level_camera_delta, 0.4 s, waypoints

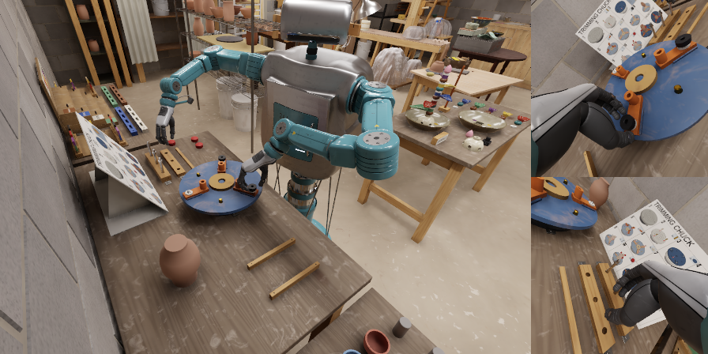R -400 593 1020, 0 100 0, -30 0 -95, 35, tips 15 22 124, 24 72 125, 6 71 126. L -21 581 709, 1 100 2, 95 -1 30, 35, tips 15 -22 124, 24 -72 126, 6 -72 125. Base. Camera 706, 2 61 79, 100 -3 0

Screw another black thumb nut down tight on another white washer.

R499500500t500499500i500500500m500500500 L500501500499401498501t500500500i500500500m500500500
